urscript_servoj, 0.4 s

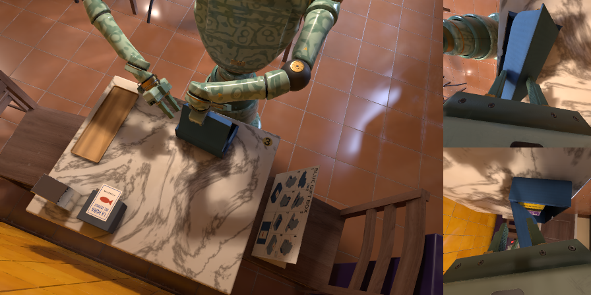R joints 51 77 -82 123 86 -16 -48, 403 -209 882, 42 69 -60, -90 24 -35, 40. L joints 92 -8 -98 67 133 -105 3, 419 -90 922, -22 5 -97, 94 -25 -23, 43. Torso joints 327. Base. Camera 943 -21 1857, -40 1 -92, -16 98 8
servoj([0.8963, 1.3390, -1.4293, 2.1443, 1.5080, -0.2733, -0.8450]) # right
rq_move(162) # right
servoj([1.6012, -0.1447, -1.7189, 1.1731, 2.3172, -1.8359, 0.0512]) # left
rq_move(156) # left
set_torso([0.327])
set_base([0.000, 0.000, 0.0000])

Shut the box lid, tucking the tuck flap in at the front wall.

servoj([0.8183, 1.5172, -1.3878, 2.1479, 1.9750, -0.2165, -1.4191]) # right
rq_move(169) # right
servoj([1.6028, -0.0529, -1.7480, 1.4605, 2.0419, -1.6707, 0.1525]) # left
rq_move(157) # left
set_base([0.000, 0.000, 0.0002])
